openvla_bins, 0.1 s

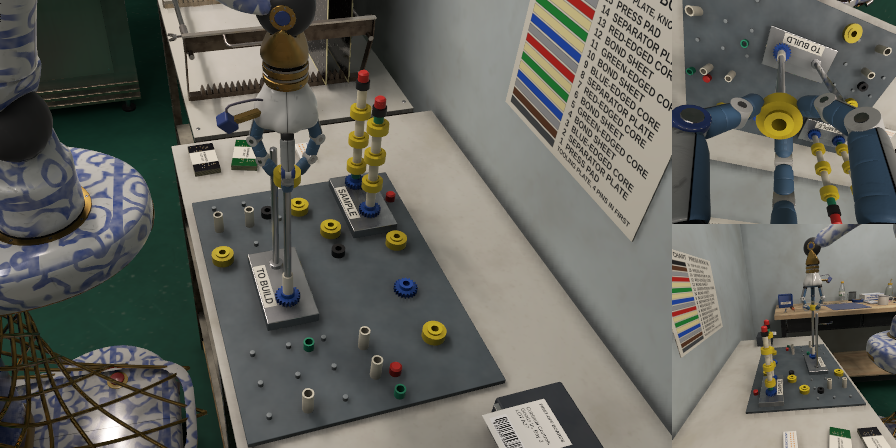R -72 -77 983, -4 74 67, -9 -67 73, 33, tips 0 -28 146, 19 10 146, -20 11 146. Base. Camera 913, 4 -74 -67

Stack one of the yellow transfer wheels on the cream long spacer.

128 129 129 128 128 128 30 128 128 128 128 128 128 128 128 128 128 128 128
